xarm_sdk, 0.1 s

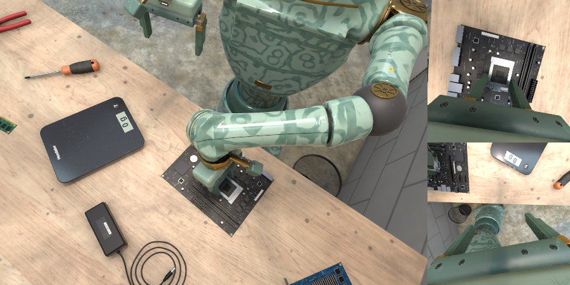R 347 -223 207, 0 0 -100, 0 -100 0, 110. L 548 -13 18, 9 25 -96, 95 -32 0, 47. Camera 733 -18 642, -40 -8 -91, -35 93 8
right.set_servo_cartesian([346.6, -223.1, 206.6, -179.9, 0.1, 0.1])
right.set_gripper_position(850)
left.set_servo_cartesian([547.8, -13.3, 18.4, 179.8, -15.2, 71.5])
left.set_gripper_position(361)

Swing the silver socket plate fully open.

right.set_servo_cartesian([346.4, -222.5, 206.9, -180.0, 0.1, 0.0])
left.set_servo_cartesian([549.3, -9.4, 29.6, 180.1, -7.6, 71.5])
left.set_gripper_position(354)
